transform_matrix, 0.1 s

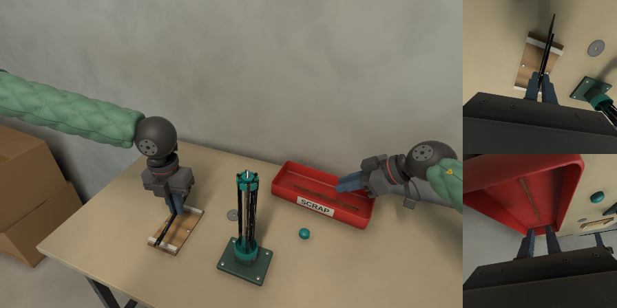R 894 -60 819, -4 73 -68, -100 -6 -1, 22. L 591 260 808, 0 -10 -99, 32 -94 10, 9. Camera 295 -122 1322, 65 46 -60, 57 -82 -2
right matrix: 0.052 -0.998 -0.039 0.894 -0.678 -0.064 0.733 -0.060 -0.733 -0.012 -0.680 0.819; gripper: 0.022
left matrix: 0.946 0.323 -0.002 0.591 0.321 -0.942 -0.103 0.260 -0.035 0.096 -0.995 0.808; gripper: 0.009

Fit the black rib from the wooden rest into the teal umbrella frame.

right matrix: 0.134 -0.991 0.012 0.869 -0.685 -0.084 0.724 -0.058 -0.716 -0.105 -0.690 0.865; gripper: 0.019
left matrix: 0.855 0.518 0.002 0.596 0.492 -0.811 -0.318 0.246 -0.163 0.273 -0.948 0.843; gripper: 0.000
